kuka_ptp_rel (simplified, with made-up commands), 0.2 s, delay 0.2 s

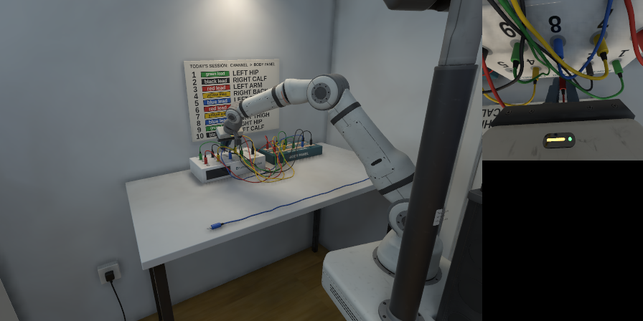R joints -34 35 74 -24 35 37, 715 385 116, 63 15 -76, -23 97 0, 12. Torso joints 271. Base. Camera -399 573 427, 92 -22 -32, -24 -97 -4

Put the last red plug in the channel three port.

PTP_REL {A1 0.01, A2 0.06, A3 -0.06, A4 0.02, A5 0.01, A6 -0.02}
GRIP(0.4)
